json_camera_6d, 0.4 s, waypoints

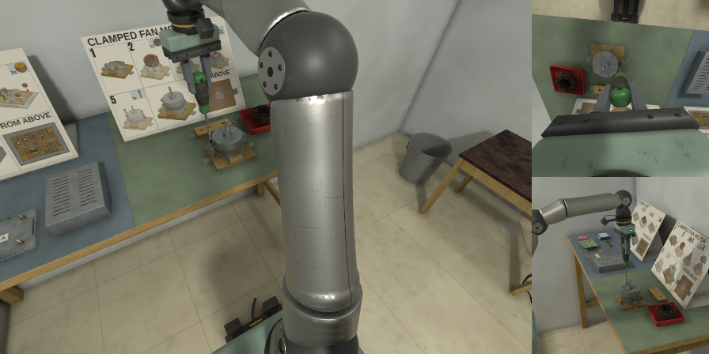R -153 -214 608, -1 67 74, -78 46 -42, 31. Base. Camera 539, 0 -68 -74
{"arm": {"position": [-0.153, -0.214, 0.608], "rotation": [0.624, 0.581, -0.523, -0.782, 0.458, -0.423], "gripper": 0.031}, "base": [0.000, 0.000, 0.000]}

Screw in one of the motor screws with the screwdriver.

{"arm": {"position": [-0.152, -0.211, 0.611], "rotation": [-0.257, 0.710, -0.656, -0.966, -0.194, 0.169], "gripper": 0.023}, "base": [0.000, 0.000, 0.000]}
